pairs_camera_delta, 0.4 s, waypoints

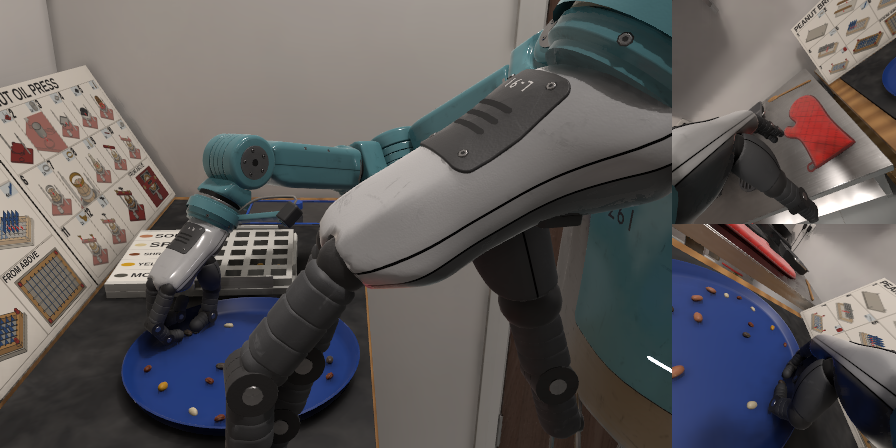R -177 135 717, -3 95 31, -60 23 -76, 3, tips 18 34 107, 18 61 108, 6 43 74. L 32 78 231, 0 94 35, 98 -7 20, 96, tips 15 12 123, 21 -106 124, 4 -106 125. Base. Camera 391, 0 -94 -35

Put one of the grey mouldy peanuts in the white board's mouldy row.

R: position x=+0 y=+1 z=+1 grip=-3 thumb thumb_x=+0 thumb_y=+4 thumb_z=+0 index index_x=+1 index_y=-6 index_z=+0 middle middle_x=+0 middle_y=+0 middle_z=+0 | L: position x=+0 y=+0 z=+0 | base forward=+0 left=+0 turn_left=+0.0
